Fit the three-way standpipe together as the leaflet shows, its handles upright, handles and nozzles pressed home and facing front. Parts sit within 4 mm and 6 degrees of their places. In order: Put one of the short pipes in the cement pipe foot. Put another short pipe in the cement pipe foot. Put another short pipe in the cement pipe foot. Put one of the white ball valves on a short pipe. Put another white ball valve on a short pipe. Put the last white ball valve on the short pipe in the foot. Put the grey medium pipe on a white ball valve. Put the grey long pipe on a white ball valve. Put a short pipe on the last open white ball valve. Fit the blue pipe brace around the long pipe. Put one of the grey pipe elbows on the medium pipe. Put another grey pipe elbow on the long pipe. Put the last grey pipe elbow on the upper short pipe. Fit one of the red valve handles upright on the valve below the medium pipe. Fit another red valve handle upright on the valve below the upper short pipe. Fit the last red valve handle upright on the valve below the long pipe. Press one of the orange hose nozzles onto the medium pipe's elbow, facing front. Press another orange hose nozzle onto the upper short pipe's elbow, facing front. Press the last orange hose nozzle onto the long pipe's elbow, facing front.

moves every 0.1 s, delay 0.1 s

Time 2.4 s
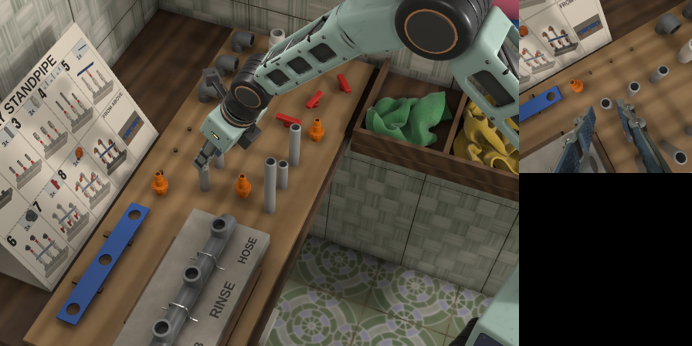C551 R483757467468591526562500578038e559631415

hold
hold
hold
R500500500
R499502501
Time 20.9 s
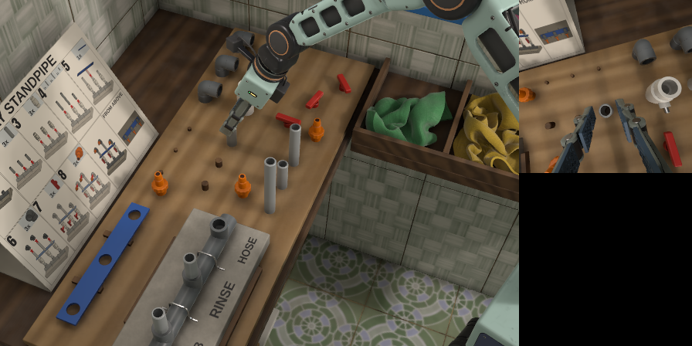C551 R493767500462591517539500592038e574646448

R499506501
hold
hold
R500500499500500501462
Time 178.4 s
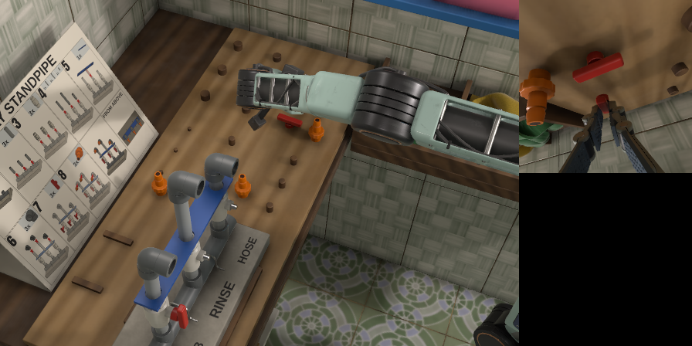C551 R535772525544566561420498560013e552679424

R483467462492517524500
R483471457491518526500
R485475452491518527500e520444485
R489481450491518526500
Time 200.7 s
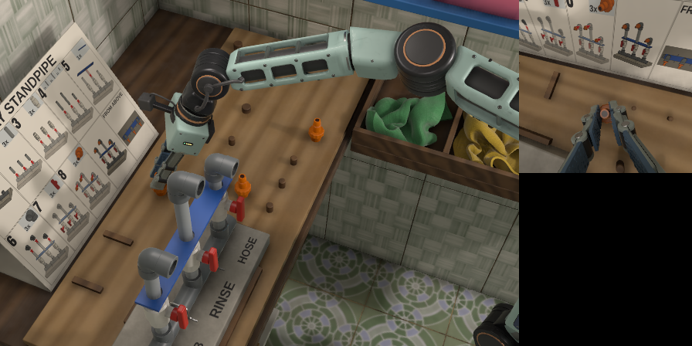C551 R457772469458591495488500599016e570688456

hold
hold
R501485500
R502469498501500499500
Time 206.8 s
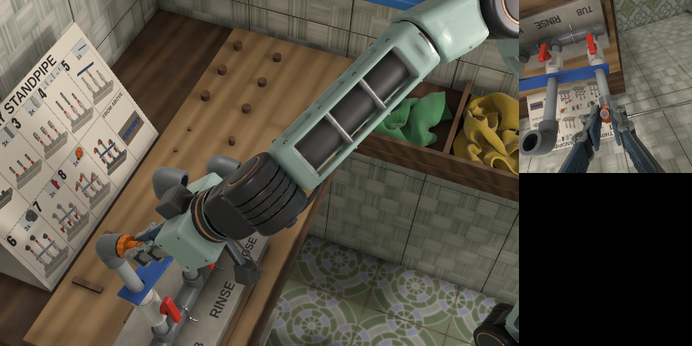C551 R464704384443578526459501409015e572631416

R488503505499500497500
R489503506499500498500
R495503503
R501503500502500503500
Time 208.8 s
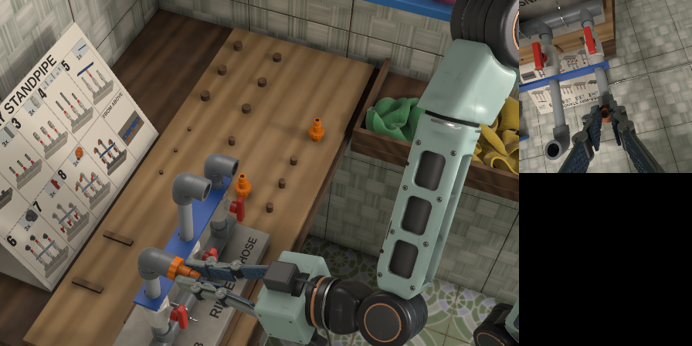C551 R484712376414532539459501409015e572627403

hold
hold
R500500500501500500530
hold
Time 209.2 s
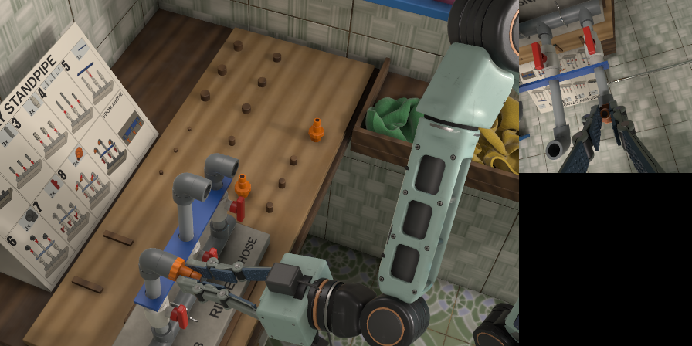C551 R484712375414532540458500409016e572627402

hold
hold
hold
hold
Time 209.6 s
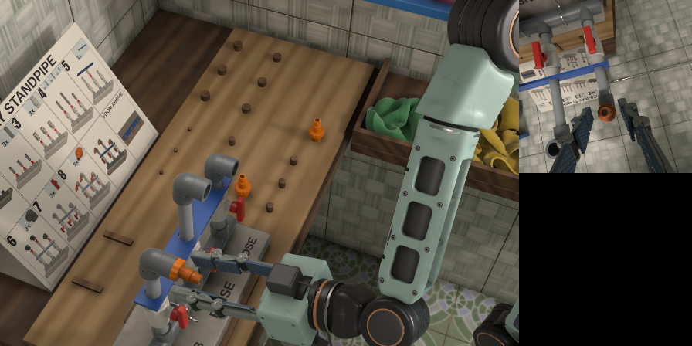C551 R484712375414531540458501409046e572627402

R504494498
R512483495
R520473494501499501500
R526469494502498501500
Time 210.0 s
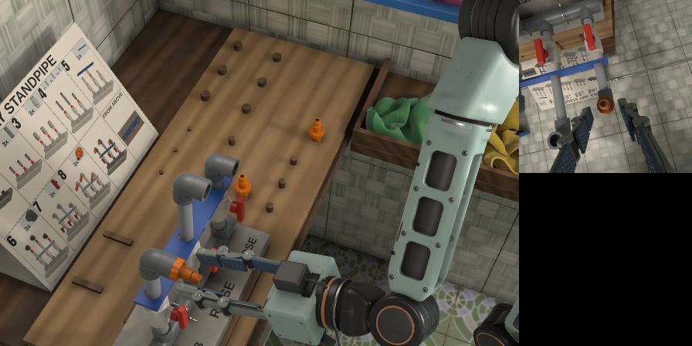C551 R487707374414531539459501409046e574625402

R525486503509494501500
R519514518518487502500
R513536529524482503500
R512543531526480503500
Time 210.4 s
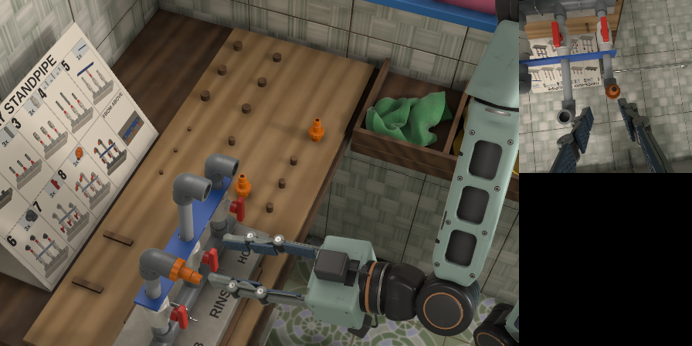C551 R497706378408522532472517406046e582618402

R513544530526480503500
R513542529526481503500
R512539530525480503500
R511534529525480503500
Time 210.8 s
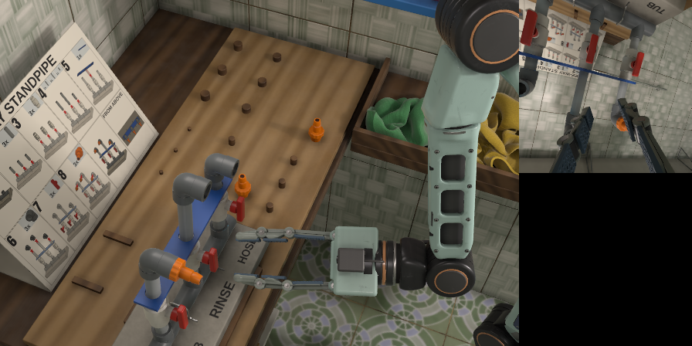C551 R503725391401510509497553415046e569632409

R512530531526480503500
R510526530526480503500
R509523531525481503492
R510522532526481503500
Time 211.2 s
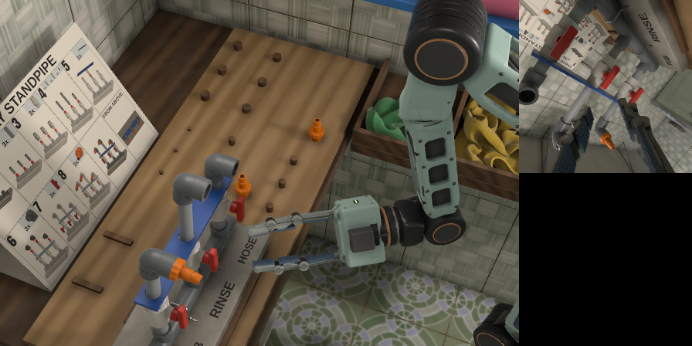C551 R508738406402508480518584448045e562646420

R510519532526480502500e496512509
R509515532525480502500e497509505
R508513532526480503500
R507511532526481503500
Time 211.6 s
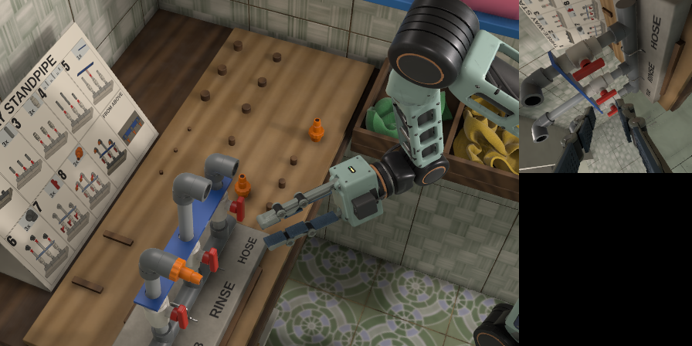C551 R512745419411516458524596485038e560650423

R506509533526481503500
R505509531525481503500
R503510531526481503500e496507499
R500509530526481503500e495506496
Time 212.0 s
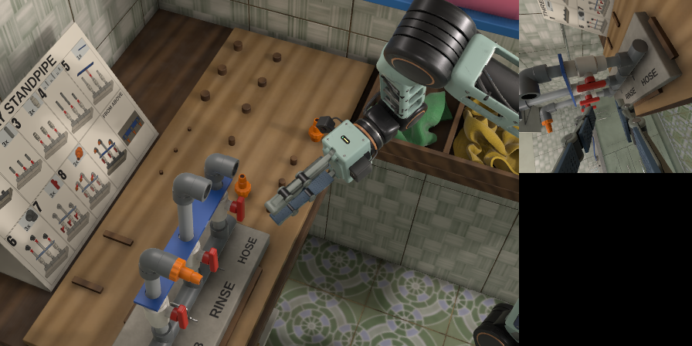C551 R515749433425532443517594530038e560653425

R497509528526481503500e495506495
R495509528525481503500
R494508526525482503500
R492508526526482503500
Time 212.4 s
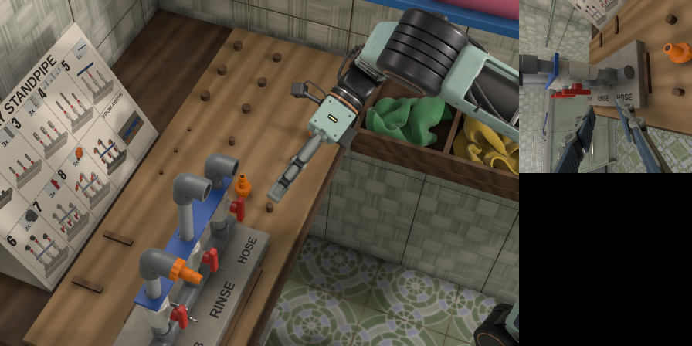C551 R514753446441553439499575566038e558656424

R489508525526481503500
R487509525526481503500
R486509523526481504500
R485508523526481504500e493508484
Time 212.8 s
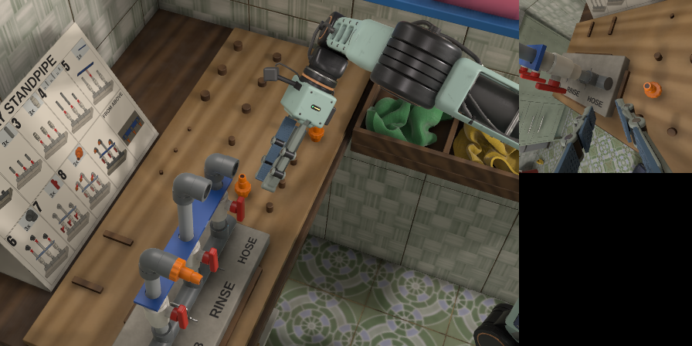C551 R509757458457575450470540587038e555659419

R483508523526481503500
R482508522525482503500
R483506518522484503500
R487505513516489502500
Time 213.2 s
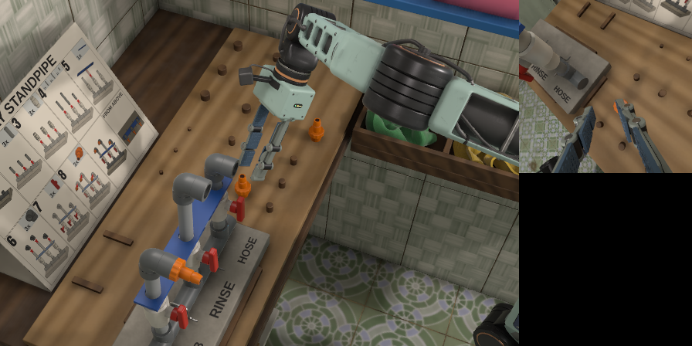C551 R502760467465589469445508583038e552662413

R493503507509494502500
R497501503504497501500
hold
R500500500
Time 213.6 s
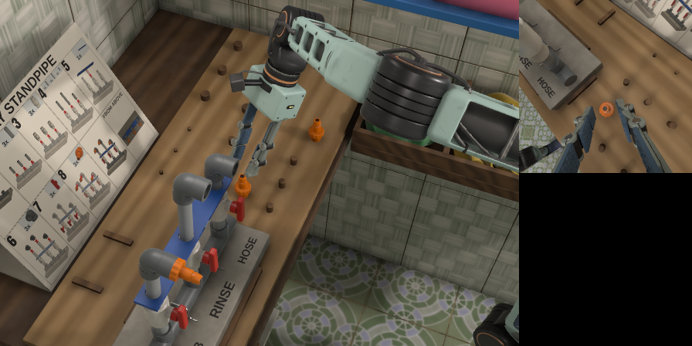C551 R500761469466591475440500580038e552663411

hold
hold
R500509498500501500500
R500518496
R498522496
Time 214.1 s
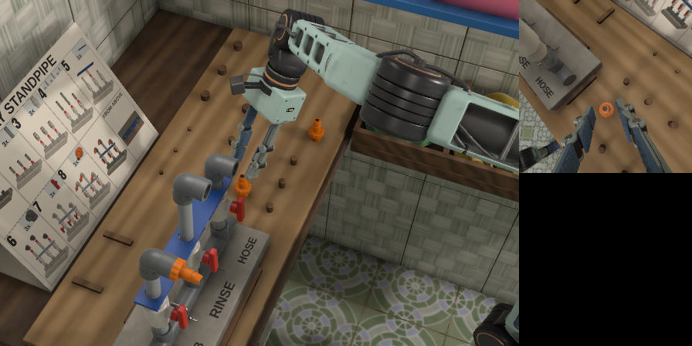C551 R500764469466591475441500580038e552664411

R497521497
R497517497
R497511498
R499506499
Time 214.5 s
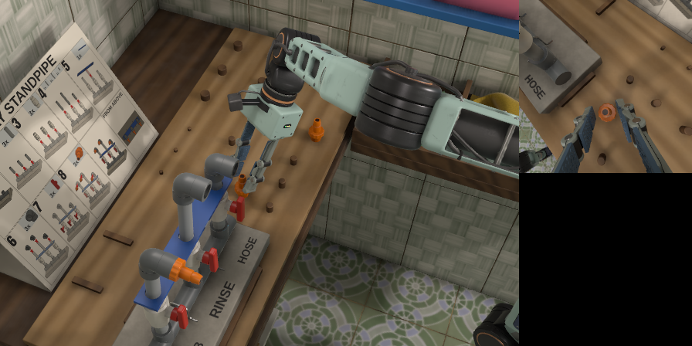C551 R499772467466591475441500580038e550669412

hold
hold
R500499500500500500462
hold
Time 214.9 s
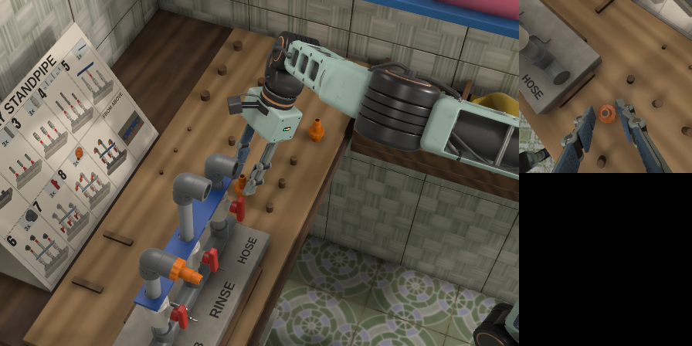C551 R499773467466591475441500581037e550669412

hold
hold
hold
hold
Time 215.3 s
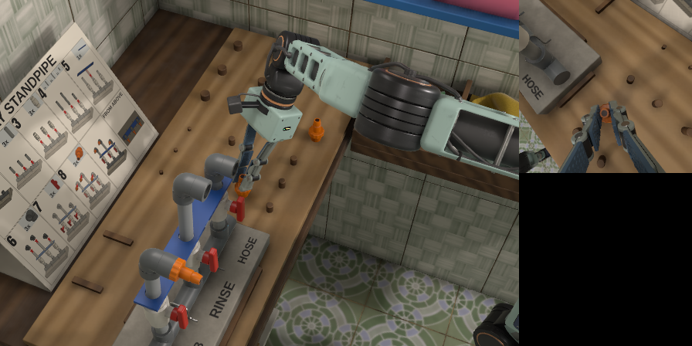C551 R499773467466591475441500581016e550669412

hold
hold
R501486500501500500500e500494494
R502473499503498501500
